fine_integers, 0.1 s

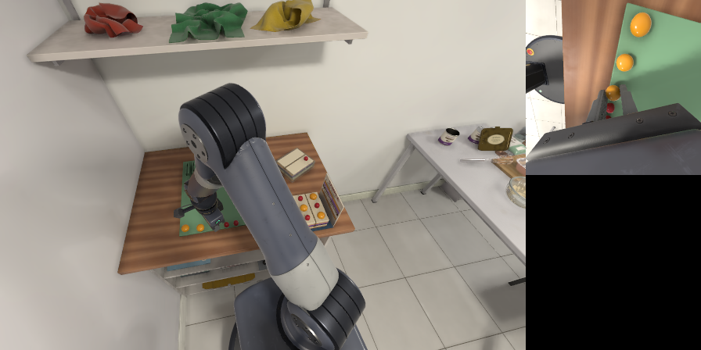R 413 204 33, 1 0 -100, 91 41 1, 25. Base. Head -16 50. Camera 16 134 741, 62 -17 -77, -27 -96 0
41330,20390,3263,17064,26312,118,2550,0,0,0,-2708,8712

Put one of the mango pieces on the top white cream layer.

42245,18682,6099,17046,26326,97,2461,8,14,-1,-2696,8713
